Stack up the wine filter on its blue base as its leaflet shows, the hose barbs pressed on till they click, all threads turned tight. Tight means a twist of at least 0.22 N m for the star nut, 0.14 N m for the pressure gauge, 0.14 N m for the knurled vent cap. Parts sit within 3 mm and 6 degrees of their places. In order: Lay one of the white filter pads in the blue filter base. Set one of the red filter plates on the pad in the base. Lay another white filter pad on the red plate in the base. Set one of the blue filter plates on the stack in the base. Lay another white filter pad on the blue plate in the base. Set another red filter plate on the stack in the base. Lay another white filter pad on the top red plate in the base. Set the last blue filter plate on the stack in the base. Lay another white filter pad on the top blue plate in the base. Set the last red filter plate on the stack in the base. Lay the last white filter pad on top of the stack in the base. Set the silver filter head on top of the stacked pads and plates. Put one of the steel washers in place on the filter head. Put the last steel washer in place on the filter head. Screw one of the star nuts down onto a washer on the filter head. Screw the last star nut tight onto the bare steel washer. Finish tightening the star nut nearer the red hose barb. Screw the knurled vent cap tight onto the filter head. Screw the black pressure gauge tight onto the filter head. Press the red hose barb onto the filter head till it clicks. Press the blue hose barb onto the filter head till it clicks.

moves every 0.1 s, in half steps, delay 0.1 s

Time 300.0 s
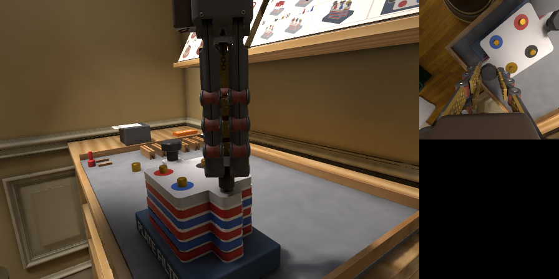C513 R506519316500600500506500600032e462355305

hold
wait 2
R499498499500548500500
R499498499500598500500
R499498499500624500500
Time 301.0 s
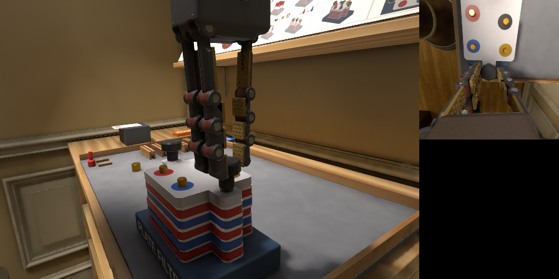C513 R506519316500600500586500550032e462355305

R499498499500624500500
R499498499500626500500
R499498499500626500500
R499498499500624500500
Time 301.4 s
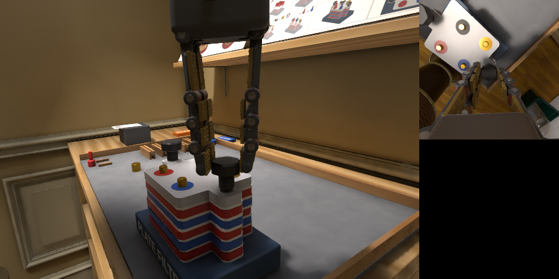C513 R506519316500600500589500455032e462355305

R499498499500624500500
R499498499500624500500
R499498499500626500500
R500498497500626500500
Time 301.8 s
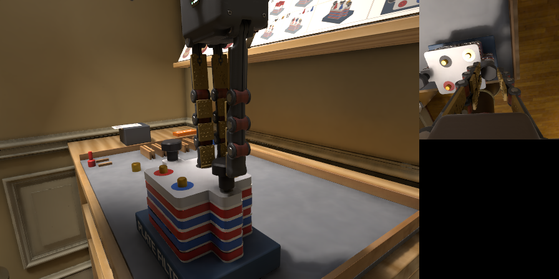C513 R505519316500600500533500406032e462355305

R500498497500624500500
R500498497500624500500
R500498497500624500500
R500498497500626500500
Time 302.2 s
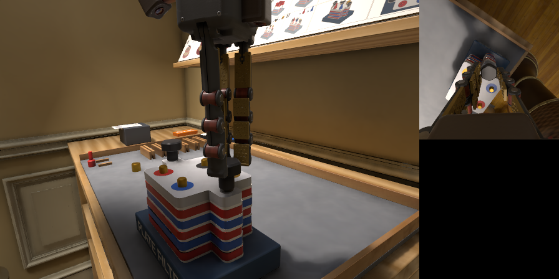C513 R505519316500600500439500421032e462355305

R500498497500624500500
R500498497500624500500
R500498497500624500500
R500498497500626500500
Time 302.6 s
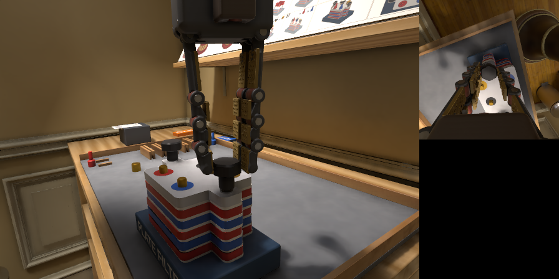C513 R506519316500600500400500497032e462355305

R500498497500626500500
R500498497500624500500
R500498497500616500500
R499498499500576500500
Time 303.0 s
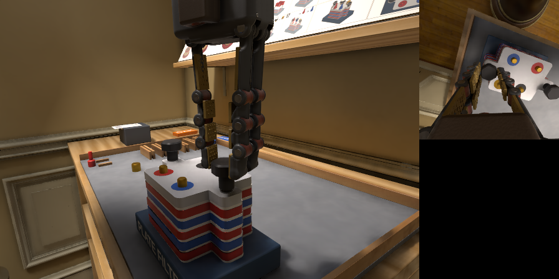C513 R506519316500600500434500575032e463355305

hold
hold
R499498499500500500500
hold
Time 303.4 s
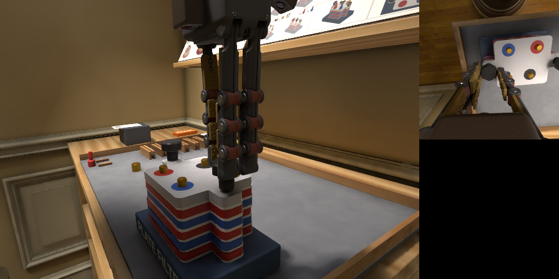C513 R506519316500600500452500588032e463355306

hold
R499498499500500500510
R499498499500500500508
hold
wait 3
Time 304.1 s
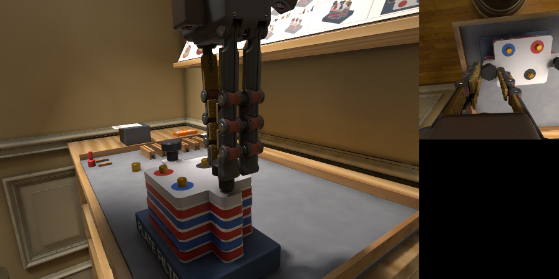C513 R506519316500600500452500588036e463355306

R497496497500492500500
R497496497500452500500
R497496497500408500500
R499498499500382500500
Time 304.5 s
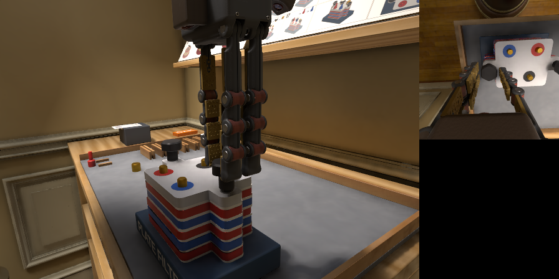C513 R506519316500600500442500581040e463355306

R499498499500376500500
R499498499501374501500
R497496497501376501500
R497496497500376500500
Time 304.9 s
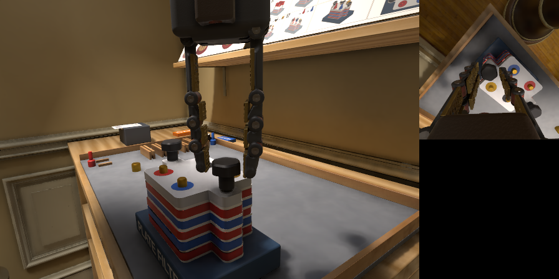C513 R506519316500600500400500509040e463355306

R497496497500376500500
R499498499500376500500
R500498497501376501500
R500498497501374501500
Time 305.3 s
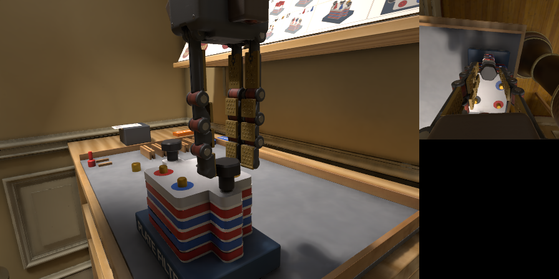C513 R506519316500600500437500422040e463355306

R500496497501376499500
R499496499501376499500
R499496499500376500500
R499498499500376500500
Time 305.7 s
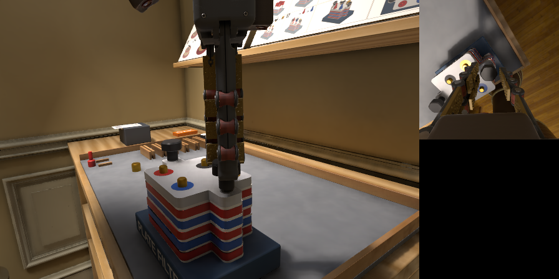C513 R506519316500600500520500402040e462355305

R499498499500376500500
R499498499500376500500
R500496500500374500500
R500496500500374500500
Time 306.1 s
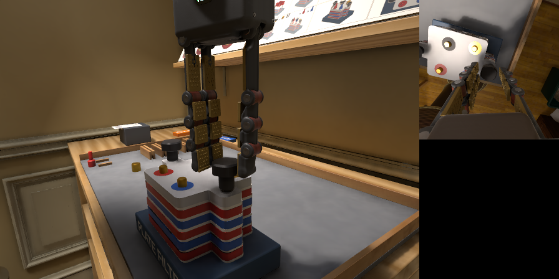C513 R506519316500600500588500453040e463355306

R499498499500376500500
R499498499500376500500
R499498499501376501500
R499496499501376501500
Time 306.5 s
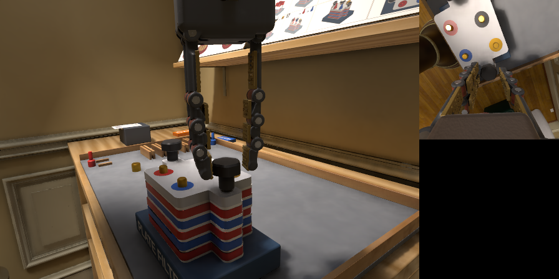C513 R506519316500600500592500539040e463355306

R499496499501376499500
R499496499501376499500
R496498499500384500484
R499498499500424500500
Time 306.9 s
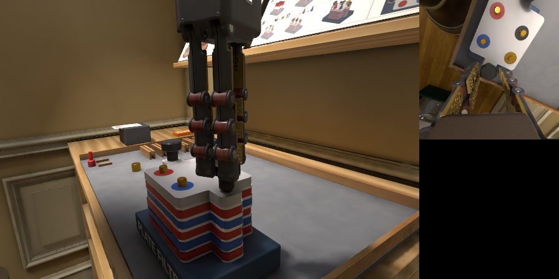C513 R506519316500600500529500596040e463355306

R499498499
hold
R497496497500500500500
hold
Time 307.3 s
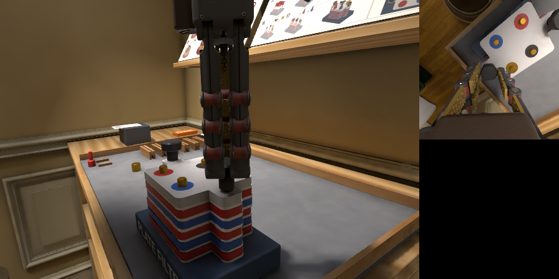C513 R506519316500600500507500600033e463355306

hold
hold
R499496499500508500500
R499496499500550500500
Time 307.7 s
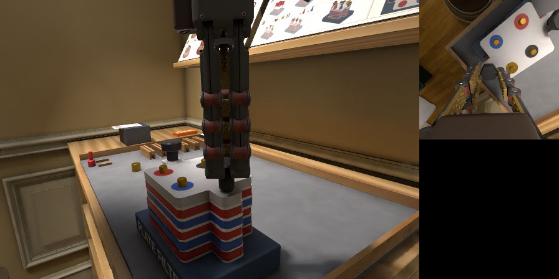C513 R506519316500600500506500600032e463355306

R499498499500594500500
R499498499500618500500
R499498499500624500500
R499498499500624500500
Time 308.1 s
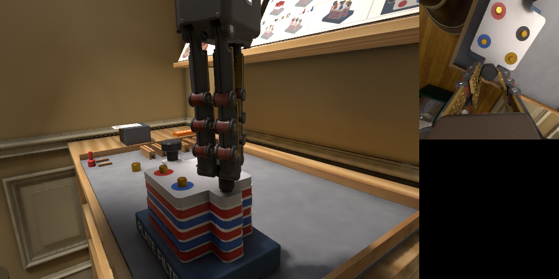C513 R506519316500600500566500575032e463355305

R499498499500624500500
R499498499500624500500
R500498500500626500500
R500498500500626500500
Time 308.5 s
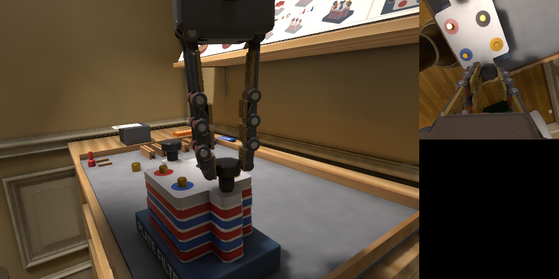C513 R506519316500600500600500508032e463355305

R500498500500624500500
R500498500500624500500
R500498500500624500500
R501498499500624500500
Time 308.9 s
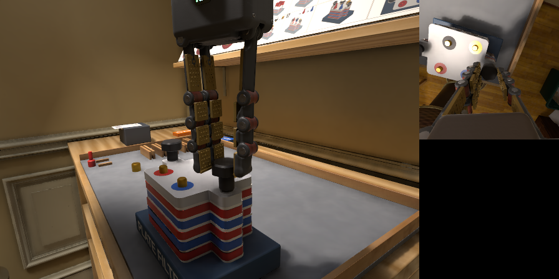C513 R505519316500600500570500428032e463355305

R501498499500624500500
R501498499500626500500
R501498499500626500500
R501498499500624500500
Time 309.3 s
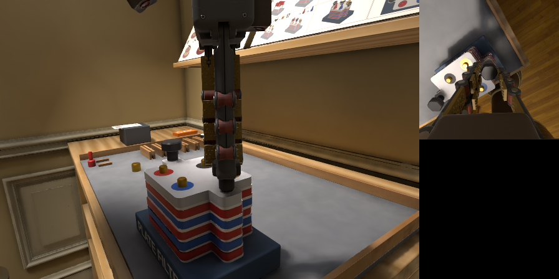C513 R505519316500600500478500402032e463355305

R500498497500624500500
R500498497500624500500
R500498497500624500500
R500498497499624501500
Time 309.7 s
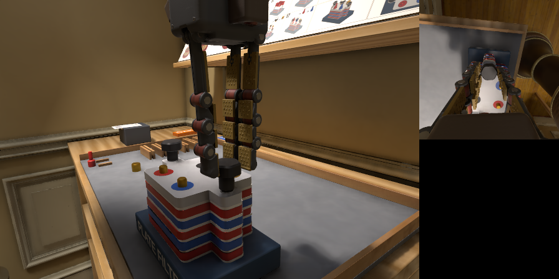C513 R505519316500600500416500445032e463355305

R500498497499624501500
R500498497499624501500
R498498496499624501500
R498498496499626501500
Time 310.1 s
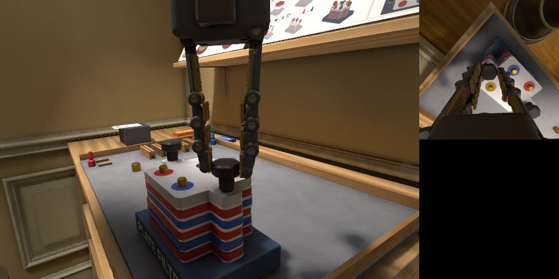C513 R506519316500600500408500540032e463355306

R498498496499618501500
R497498497499576501500
R497498497500530500500
hold
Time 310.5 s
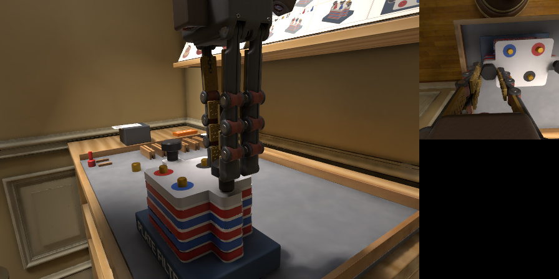C513 R506519316500600500452500588032e463355306

hold
R497498497500500500510
R497498497500500500508
hold
hold
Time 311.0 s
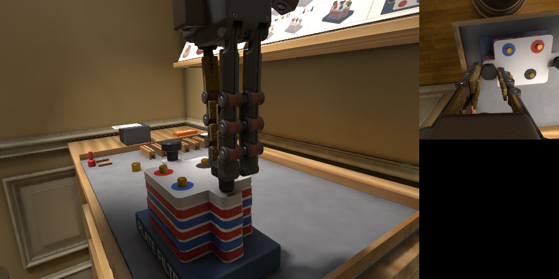C513 R506519316500600500453500588034e463355306

hold
R500496500
R500496500500492500500
R499496499500450500500
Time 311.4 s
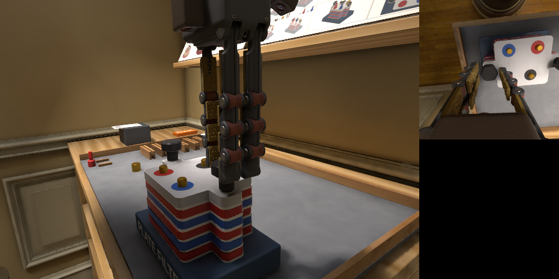C513 R506519316500600500453500588040e463355306

R497496497500406500500
R497496497500382500500
R499498499500376500500
R499498499501376501500
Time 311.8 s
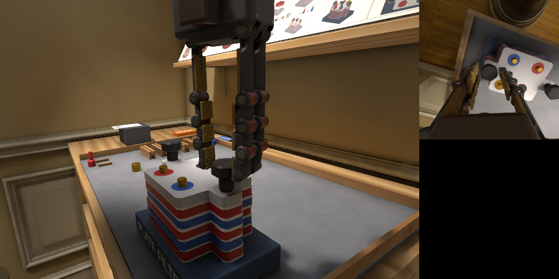C513 R506519316500600500409500541040e463355306

R499498499501376501500
R499496499500376500500
R497496497501374499500
R497496497500376500500
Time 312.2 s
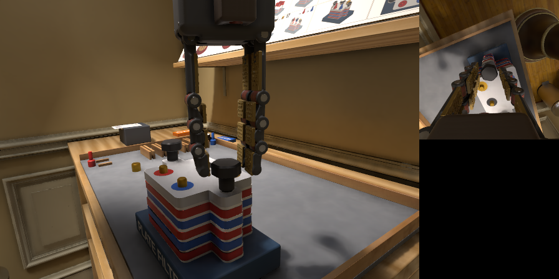C513 R506519316500600500406500466040e463355306

R498498496500376500500
R499498499500376500500
R499498499501376501500
R499498499501376501500
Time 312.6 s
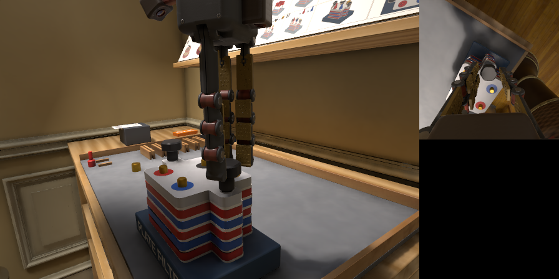C513 R506519316500600500466500406040e463355306

R500498497500376500500
R500496497500374500500
R499496499500374500500
R499496499500376500500
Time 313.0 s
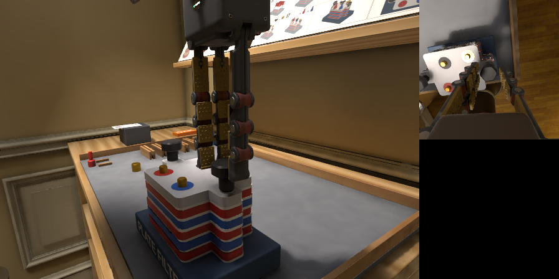C513 R506519316500600500551500414040e463355306

R499498499501376499500
R500498500501376499500
R499498499500376500500
R499496499500376500500
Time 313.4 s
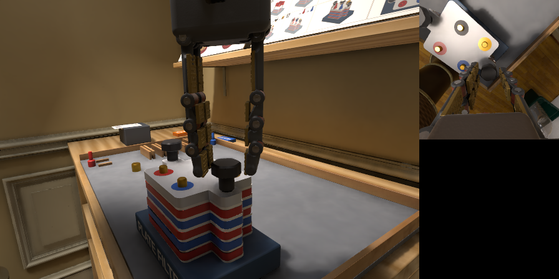C513 R506519316500600500599500485040e463355305

R499496499500376500500
R500496500500376500500
R499498499500376500500
R499498499500376500500
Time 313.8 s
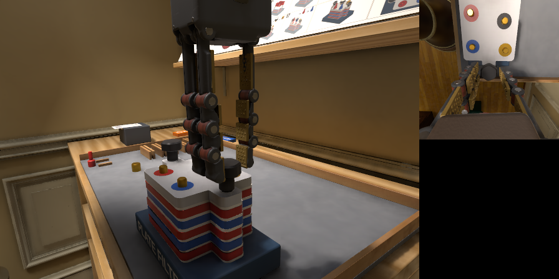C513 R506519316500600500575500566040e463355306

R497498500500384500484
R497496500500424500500
R499496499501468501500
hold
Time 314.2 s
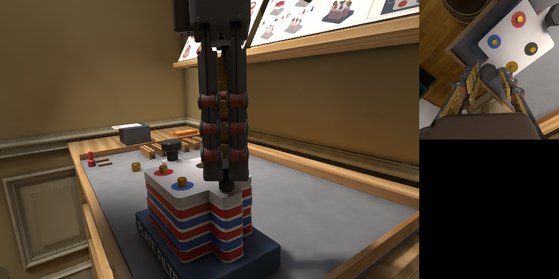C513 R506519316500600500509500600040e463355306

hold
hold
hold
hold
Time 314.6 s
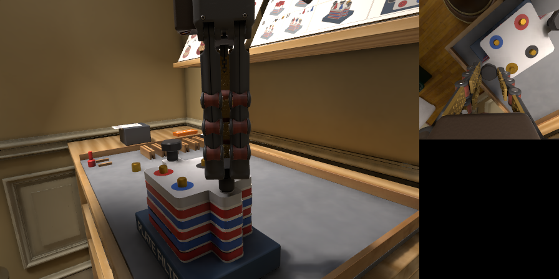C513 R506519316499600500506500600032e463355306

R499498499500510500500
R499498499499550499500
R499498499499594499500
R499498499499618499500
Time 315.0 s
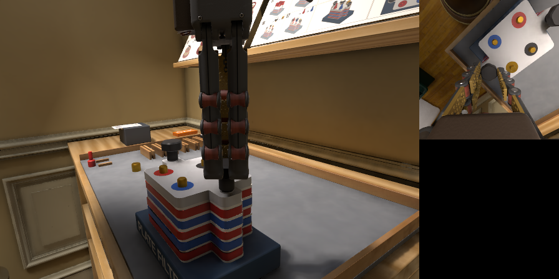C513 R506519316500600500528500596032e463355306

R499498499500624500500
R499498499500624500500
R499498499500624500500
R499498499500624500500
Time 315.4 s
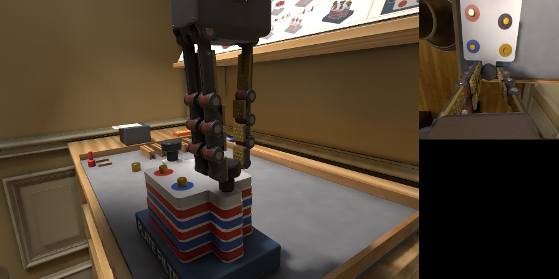C513 R506519316500600500592500540032e463355305

R499498499500624500500
R499498499499626501500
R499498499499626501500
R499498499500624500500
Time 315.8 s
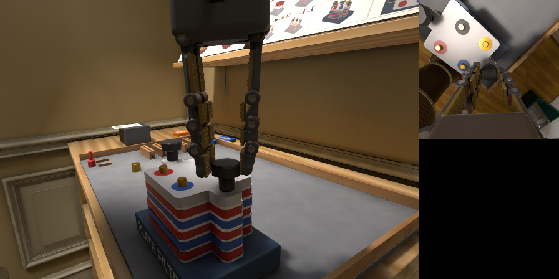C513 R506519316500600500589500455032e463355306

R499498499500624500500
R499498499500624500500
R499498499500626500500
R500498497500626500500
